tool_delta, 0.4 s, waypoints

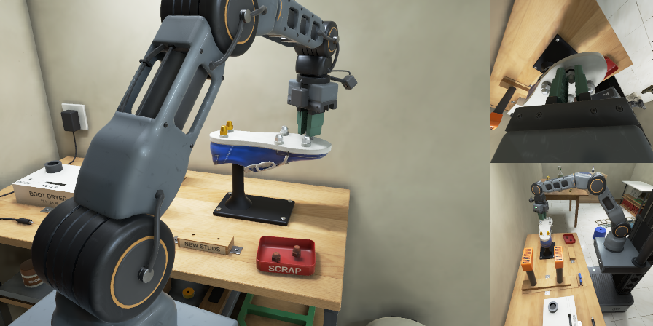R 141 251 790, -1 100 -1, 61 0 -79, 15. Base. Camera 1203, 0 39 92, 100 1 0

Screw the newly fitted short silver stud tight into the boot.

R500500500500500585485 B500500500
